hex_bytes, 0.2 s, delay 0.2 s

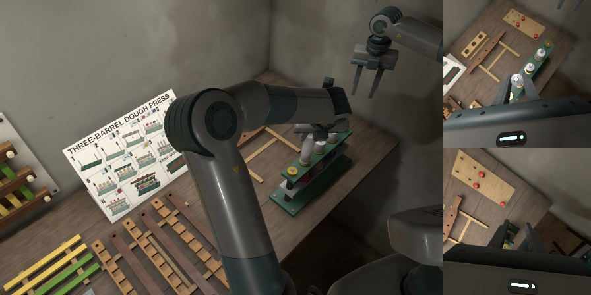R 443 754 902, 0 100 0, 92 0 -38, 46. L 216 718 669, 2 88 48, 100 0 -5, 31. Base. Camera 997, -5 75 66, 100 6 0

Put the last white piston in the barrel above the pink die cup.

800800800800800800A44800800800800800800FFF800800800
